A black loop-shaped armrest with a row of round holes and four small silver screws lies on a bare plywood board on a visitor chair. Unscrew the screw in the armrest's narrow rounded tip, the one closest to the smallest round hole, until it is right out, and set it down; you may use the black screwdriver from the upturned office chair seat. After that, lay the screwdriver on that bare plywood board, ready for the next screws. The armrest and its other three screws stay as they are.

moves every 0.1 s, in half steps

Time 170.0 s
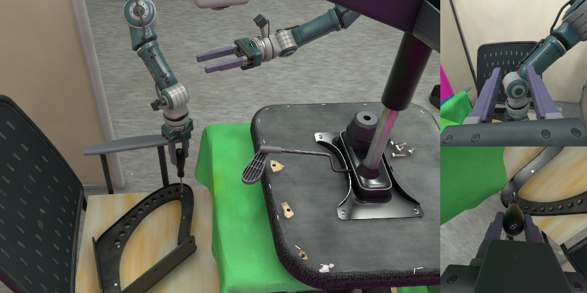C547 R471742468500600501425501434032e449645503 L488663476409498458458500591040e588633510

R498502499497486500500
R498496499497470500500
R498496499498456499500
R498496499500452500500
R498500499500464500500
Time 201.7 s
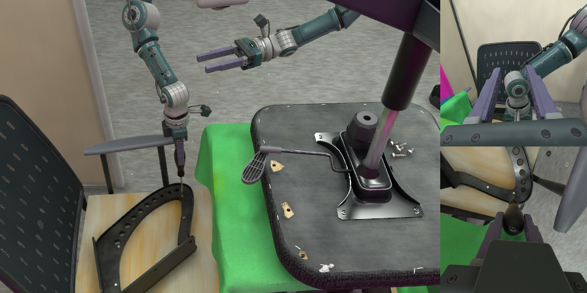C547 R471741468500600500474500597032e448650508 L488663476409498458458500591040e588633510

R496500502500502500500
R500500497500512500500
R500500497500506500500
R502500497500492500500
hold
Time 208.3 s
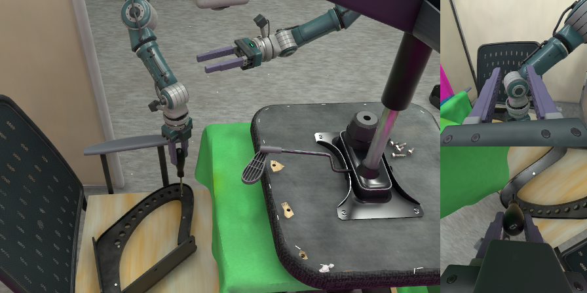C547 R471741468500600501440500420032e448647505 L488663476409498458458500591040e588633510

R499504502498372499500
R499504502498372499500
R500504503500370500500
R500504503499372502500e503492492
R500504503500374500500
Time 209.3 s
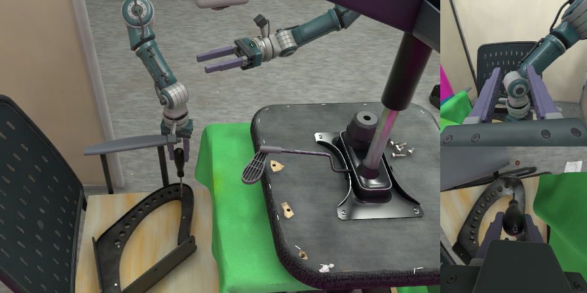C547 R471741468500600500600500494032e448645503 L488663476409498458458500591040e588633510

R500504500500420500500
hold
R500502503497500500500
R500500503497514500500
R499496502500512500500
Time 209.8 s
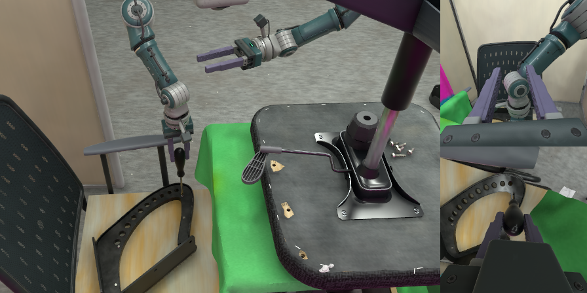C547 R471741468500600500597500525032e447645503 L488663476409498458458500591040e588633510

R498494499
R500492500
R500492500500508500500
R500494500500548500500
R498498499500592500500e497498498
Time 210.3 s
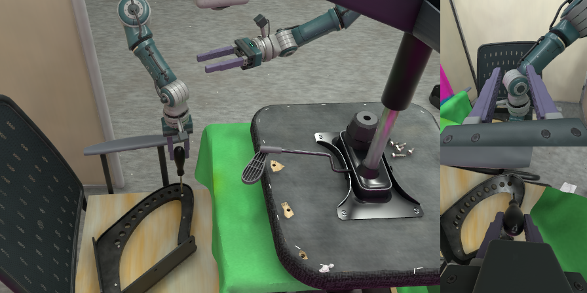C547 R471739468500600500599500511032e445644502 L488663476409498458458500591040e588633510

R500500500500618500500
R498500499499624502500
R500500500500624500500
R500500500500624500500
R500500500500626500500
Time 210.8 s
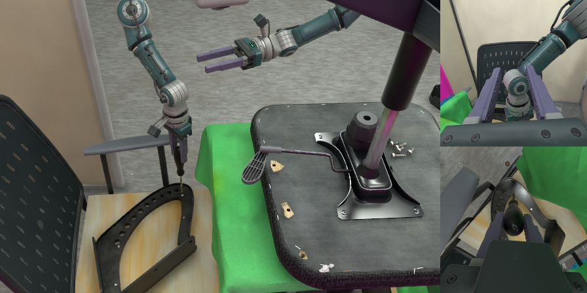C547 R471739468500600500561500420032e445645503 L488663476409498458458500591040e588633510

R500500500500626500500
R500500500500624500500
R500500500500624500500e502500501
R500500500502624501500
R500498500500624500500
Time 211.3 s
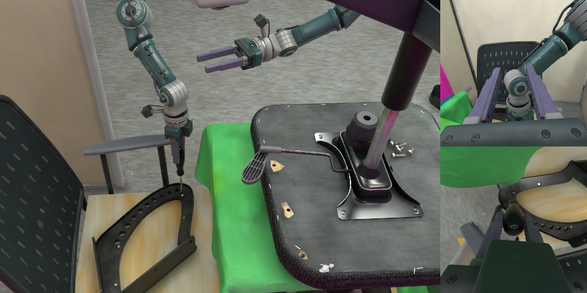C547 R471740468500600500459500409032e445646504 L488663476409498458458500591040e588633510

R500500500500624500500
R499500502500624500500
R500500500500624500500
R501500498500624500500
R500500500500626500500
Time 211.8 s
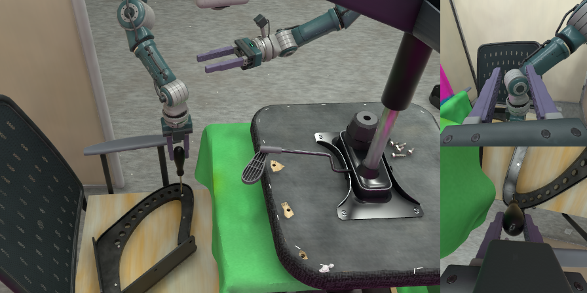C547 R471740468500600500400500492032e446648506 L488663476409498458458500591040e588633510

R502500501500624500500
R502500501500624500500e500504503
R503502500500624500500
R500500497500624500500
R500500500500616500500
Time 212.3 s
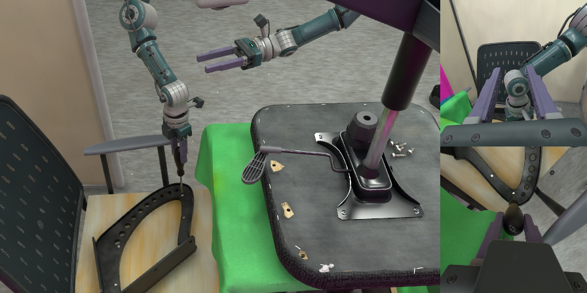C547 R471740468500600500444500583032e447649508 L488663476409498458458500591040e588633510

R498502499500574500500
R500504500
R500502500500508500500
R500502500500510500500
R500502500500502500500
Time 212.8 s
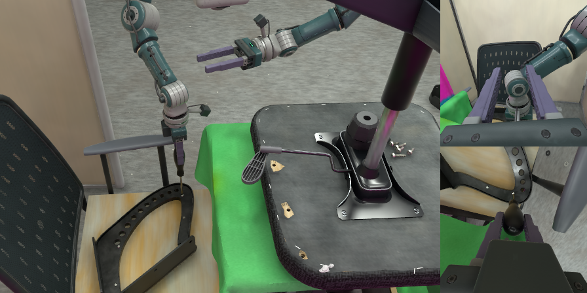C547 R471741468500600500477500597032e448650508 L488663476409498458458500591040e588633510

R500502500500492500500
R500500500500496500500
R498500499500508500500
R498500499500504500500
R500500497500492500500
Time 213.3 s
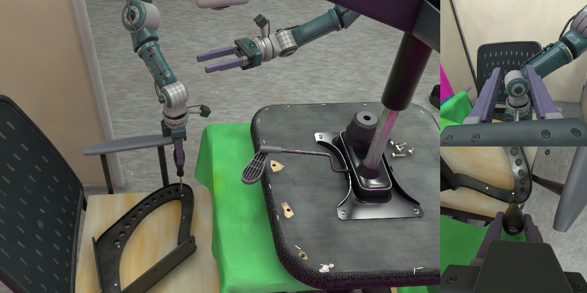C547 R471741468500600501477500597032e448650508 L488663476409498458458500591040e588633510

R501502498499496502500
R503502500497508500500
R502502501498506499500
R500504500498498499500
hold
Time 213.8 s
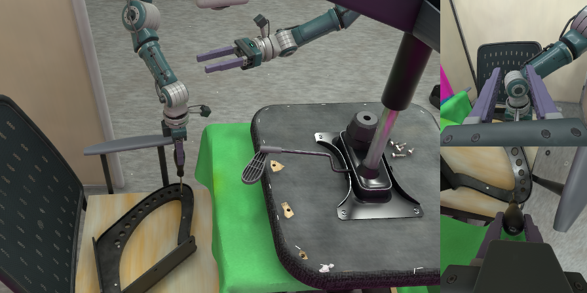C547 R471741468500600500476500597032e448650508 L488663476409498458458500591040e588633510

hold
hold
R500502500
R502500501
R502500501500496500500
R499498502500494500500
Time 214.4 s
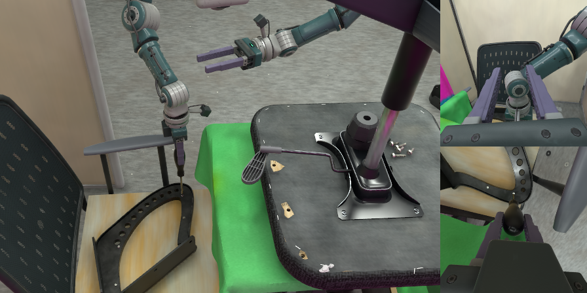C547 R471741468500600500475500597032e448650509 L488663476409498458458500591040e588633510

R497498500500502500500
R497500500500512500500
R500500497500506500500
R502500497500492500500
R504500498
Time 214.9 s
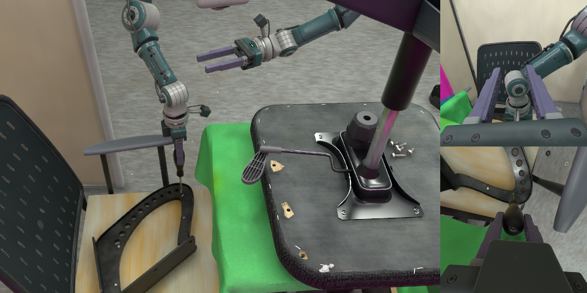C547 R471741468500600500475500597032e448650508 L488663476409498458458500591040e588633510

R504500501500498500500
R502502501500508500500
R498502503500512500500
R496502502501500498500
R496502502500486500500
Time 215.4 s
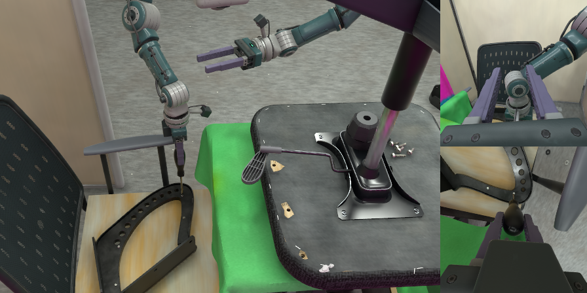C547 R471741468500600500477500597032e448650509 L488663476409498458458500591040e588633510

R497502500500492500500
R498502499500506500500
R501502498500510500500
R504502501
R503502502499494502500
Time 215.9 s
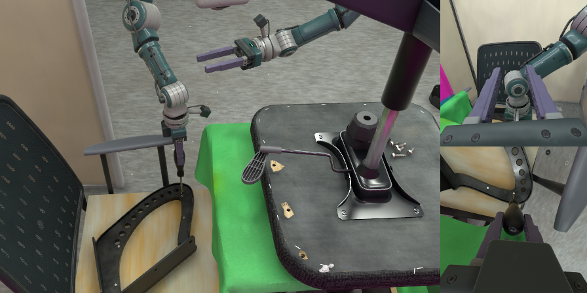C547 R471741468500600500477500597032e448650508 L488663476409498458458500591040e588633510

R501502506500488500500
R498502503500498500500
R494502501500512500500
R497502498500508500500
R500502497500498500500
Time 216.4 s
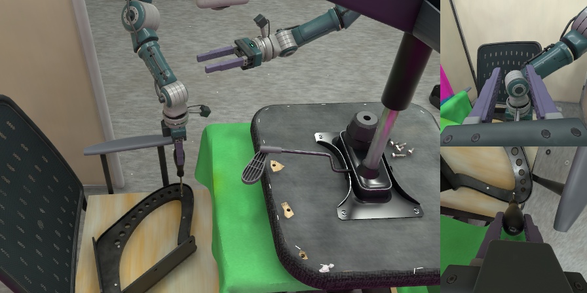C547 R471741468500600500477500597032e448650509 L488663476409498458458500591040e588633510

hold
R502504501
hold
hold
R500502503
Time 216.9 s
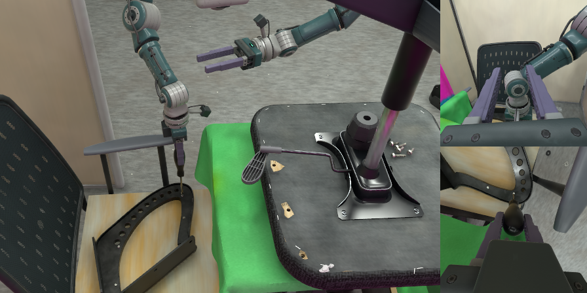C547 R471741468500600500476500597032e448650508 L488663476409498458458500591040e588633510

R500498503500498500500
R500498503500494500500
R499498502500492500500
R498500499500504500500
R498500499500518500500
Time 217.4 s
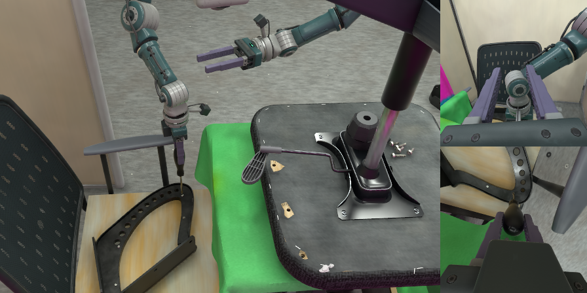C547 R471740468500600500474500596032e447651509 L488663476409498458458500591040e588633510

R501500496500508500500
R502500497500488500500
R503500500
R500500503500498500500
R498502503500512500500
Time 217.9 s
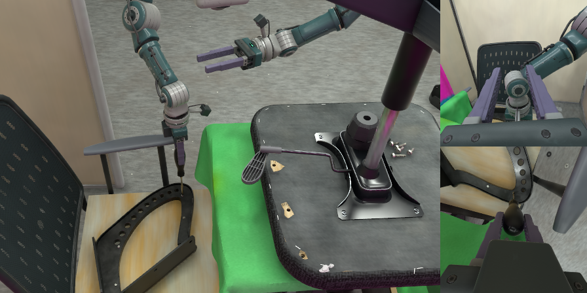C547 R471741468500600500473500596032e448650509 L488663476409498458458500591040e588633510

R497500500500516500500e492498497
R497500500500498500500
R497500498500482500500
R501500496500490500500
R504500498500510500500
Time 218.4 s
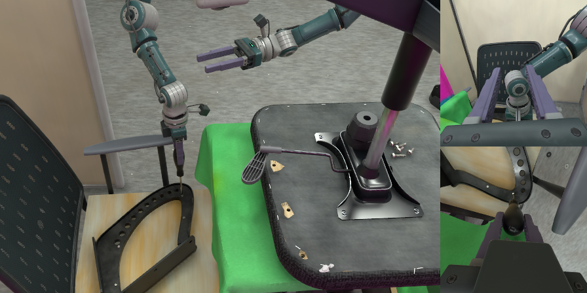C547 R470741468500600500472500596032e447650508 L488663476409498458458500591040e588633510

R504500501499514502500
R502500504500506500500
R498500503500490500500
R496500502500484500500
R496500499500498500500
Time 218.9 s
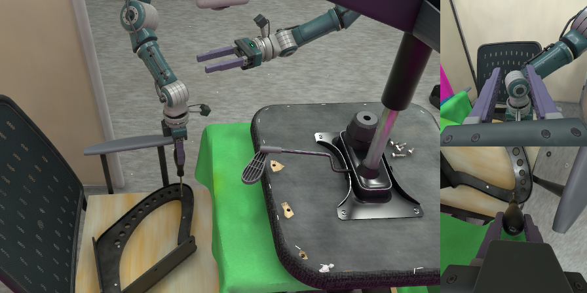C547 R471741468500600499472501596032e447650509 L488663476409498458458500591040e588633510

R498500496500516500500
R501500496500512500500
R504500498500496500500
R503502500
hold
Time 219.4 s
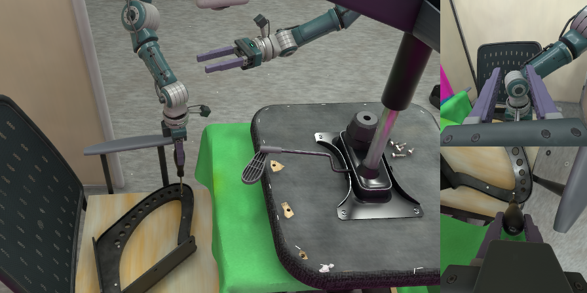C547 R471741468500600500475500597032e448650508 L488663476409498458458500591040e588633510

R500502500500500500500
hold
hold
R500502500500452500500
R500502500500404500500
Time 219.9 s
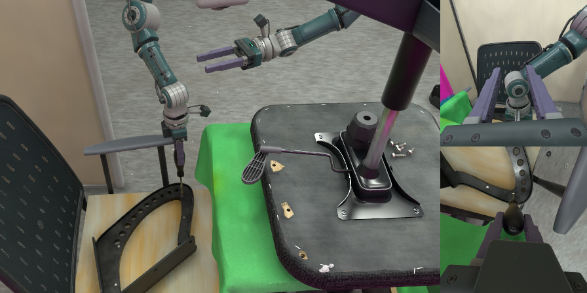C547 R471741468500600500466500594032e448650508 L488663476409498458458500591040e588633510

R500504500500376500500
R499504502500372500500
R499504502498374499500
R500504503498374499500
R500504503500374500500
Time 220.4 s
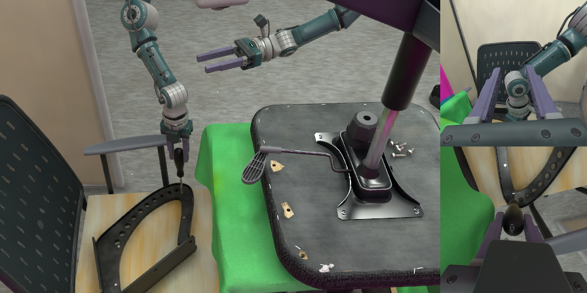C547 R471741468501600500401501516032e447649507 L488663476409498458458500591040e588633510

R502504501500372500500e502490491
R500504503500372500500
R499504502498372499500
R500504503498374499500
R499504502500374500500
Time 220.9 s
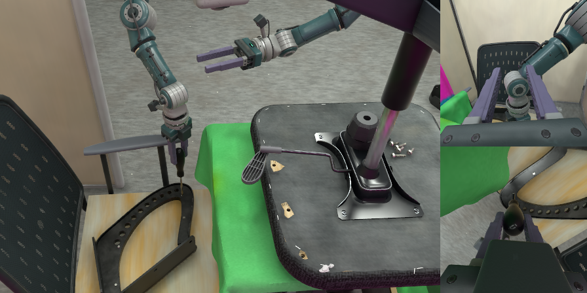C547 R471741468501600500440501420032e447647505 L488663476409498458458500591040e588633510

R502504501499374502500
R500504503499372502500
R499504502498372499500
R497504500500372500500
R499504502500372500500
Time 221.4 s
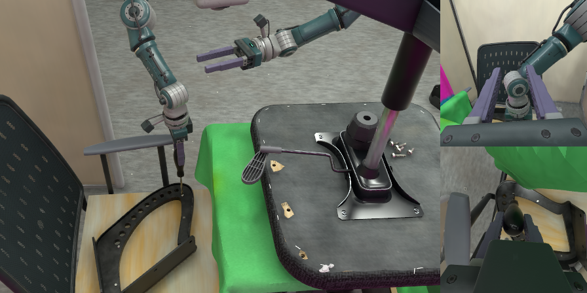C547 R471741468500600501542500409032e447646504 L488663476409498458458500591040e588633510

R500504503499374502500e501492493
R499504502498372499500
R499504502500374500500
R499504502500372500500
R499504502500380500500
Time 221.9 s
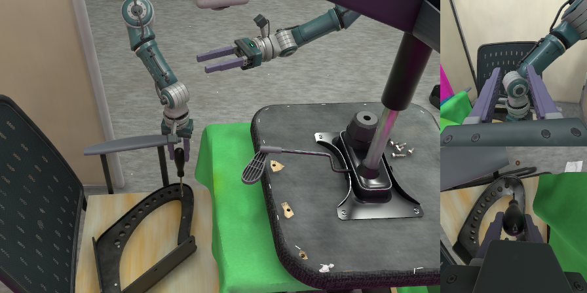C547 R471741468500600501600500494032e447645503 L488663476409498458458500591040e588633510

R499504502498420499500
hold
R499502502499502502500
R500500500500514500500
R500496500500512500500
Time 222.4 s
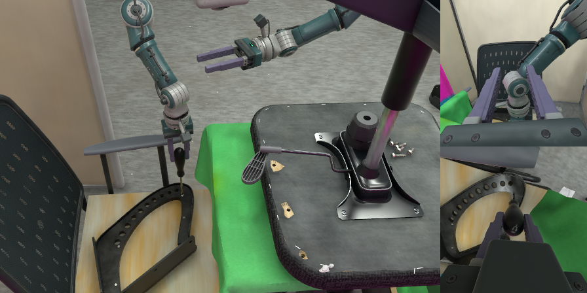C547 R471741468500600500597500525032e447645503 L488663476409498458458500591040e588633510

R499494502500506500500
R500492500
R500492500500508500500
R500494500500548500500
R498498499500592500500
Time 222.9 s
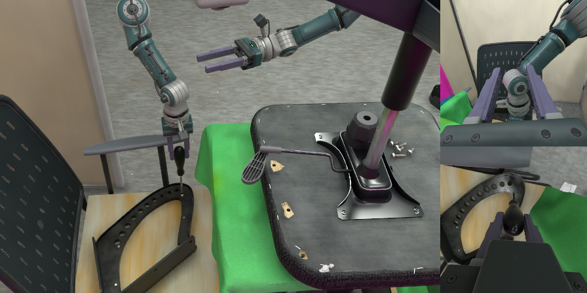C547 R471739468500600500599500511032e445644502 L488663476409498458458500591040e588633510

R498500499500618500500
R500500500500624500500e502500501
R500500500500624500500
R500500500500624500500
R500500500500626500500
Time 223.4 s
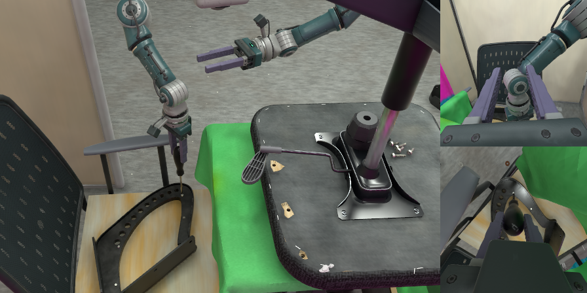C547 R471739468500600500561500421032e445645503 L488663476409498458458500591040e588633510

R499500502502626501500
R500500500502624501500
R502500501500624500500
R500500500499624502500
R500500500500626500500
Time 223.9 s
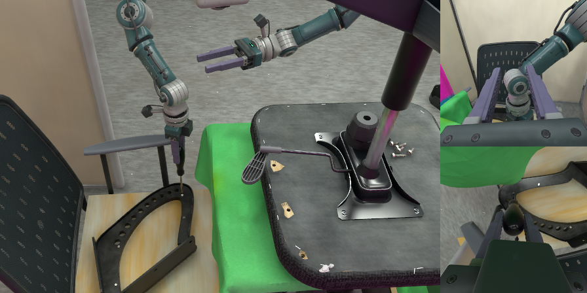C547 R471739468500600500459500409032e445647505 L488663476409498458458500591040e588633510

R500500500500624500500e500504503
R500500500500626500500
R500500500500626500500
R500500500500626500500
R500500500500624500500
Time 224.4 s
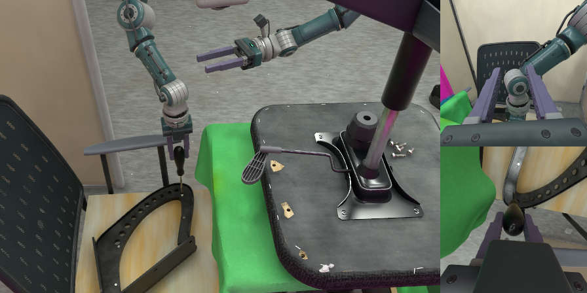C547 R471739468500600500400500491032e445649507 L488663476409498458458500591040e588633510

R500500500500624500500
R500500500500624500500
R501500498500624500500e505504504
R500502500500626500500
R501500498500616500500
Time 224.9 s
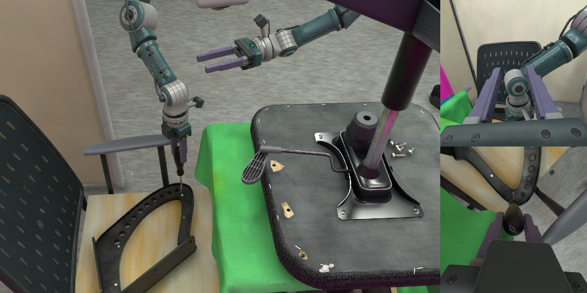C547 R471740468500600500444500583032e447650509 L488663476409498458458500591040e588633510

R500502500500572500500
hold
R500502500500508500500
R500502500500510500500
R502502501500504500500
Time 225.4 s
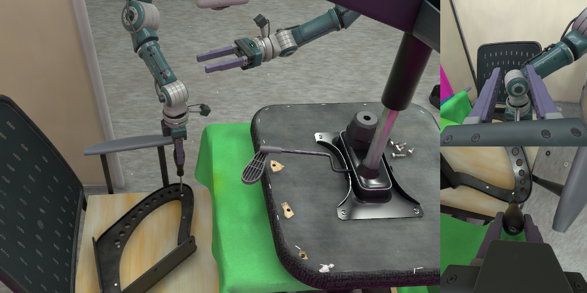C547 R471740468500600500476500597032e448651509 L488663476409498458458500591040e588633510

R500502500500492500500
R498500499500496500500
R498500499500506500500
R500500497499504502500
R501500498500494500500
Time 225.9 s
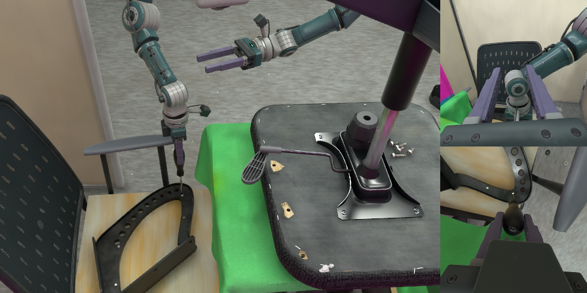C547 R471740468500600500477500597032e448651509 L488663476409498458458500591040e588633510

R501502498500496500500
R502502501500508500500
R502502501500506500500
R500502500500498500500
hold
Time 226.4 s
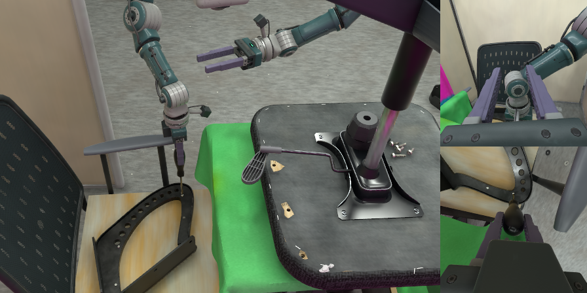C547 R471741468500600500476500597032e449651509 L488663476409498458458500591040e588633510

hold
hold
R499502502500452500500
R499504502500404500500
R499504502500376500500
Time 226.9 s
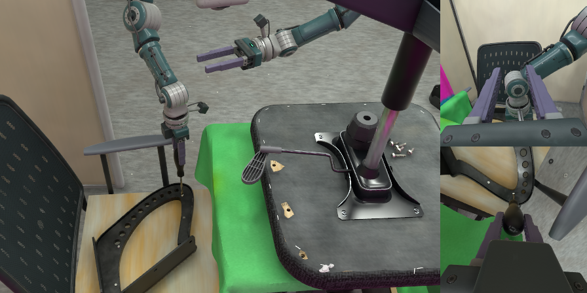C547 R471741468500600500448500586032e449650509 L488663476409498458458500591040e588633510

R500504503500372500500
R499504502498372499500e492492491
R499504502498372499500
R499504502500372500500
R502504501499372502500
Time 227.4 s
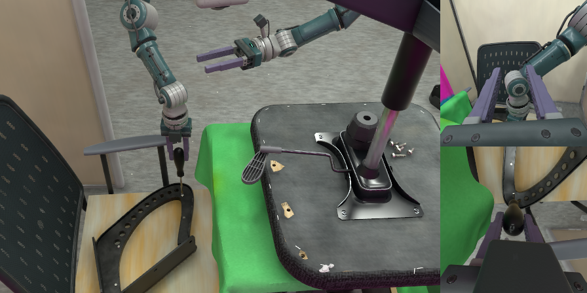C547 R471741468501600500400501495032e447648507 L488663476409498458458500591040e588633510

R500504503500372500500
R499504502500370500500
R499504502500370500500
R500504503500372500500
R500504503498372499500
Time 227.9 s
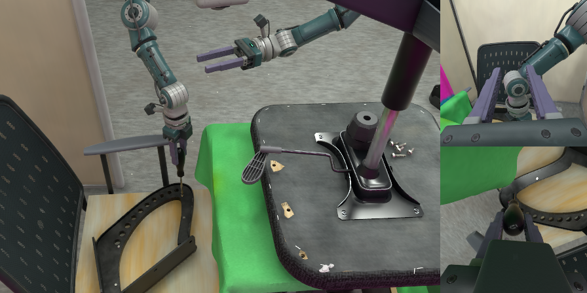C547 R471741468500600501458501409032e448647505 L488663476409498458458500591040e588633510

R499504502498372499500
R499504502498372499500
R499504502500372500500e497492490
R500504503499372502500
R499504502500372500500
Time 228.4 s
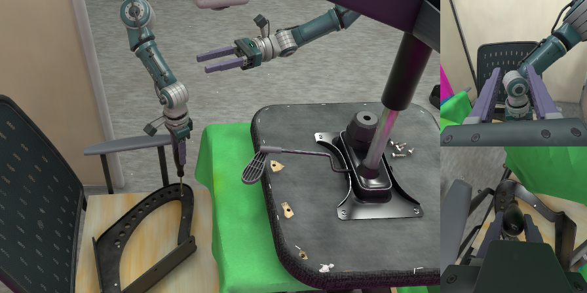C547 R471741468500600501560501420032e447646504 L488663476409498458458500591040e588633510

R499504502498370499500
R499504502498370499500
R500504503497372500500
R500504500500380500500
R500504500500420500500
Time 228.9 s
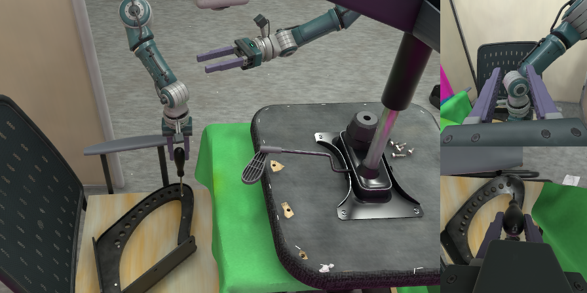C547 R471740468500600500599500514032e446645503 L488663476409498458458500591040e588633510

hold
R499502502497500500500
R499500502498514499500
R499496502
R500494500500506500500
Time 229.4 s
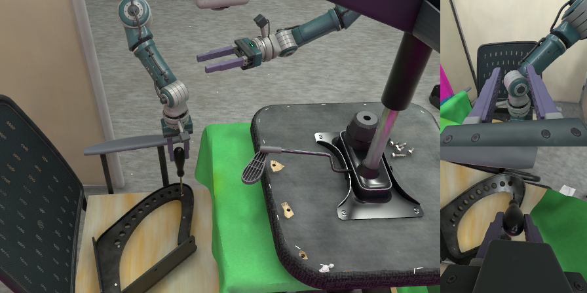C547 R471740468500600500597500523032e445645503 L488663476409498458458500591040e588633510

R500492500
R500492500500510500500
R498494499500548500500
R500498497500590500500e503498500
R498500499500618500500
